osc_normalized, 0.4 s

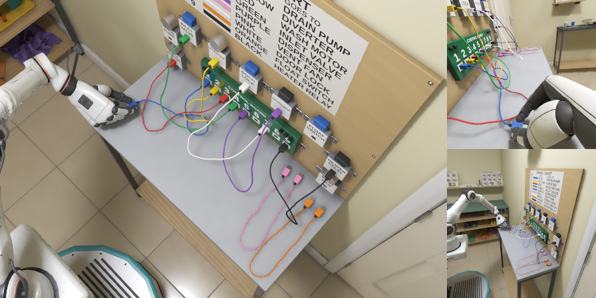R 654 265 35, 62 -14 -78, -23 -97 -1, 2, tips 21 49 177, 22 82 178, 9 64 89, -15 61 79, -31 60 72. Base. Camera 362 -459 1368, 27 27 -92, 69 -72 -1

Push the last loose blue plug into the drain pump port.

[-0.007, 0.018, -0.010, 0.000, 0.000, 0.000, 1.00, 0.000, 0.000, 0.000, 0.000, 0.000, 0.000, 0.000, 0.000, 0.000, 0.000, 0.000, 0.000, 0.000, 0.000, 0.000, 0.000, 0.000, 0.000]
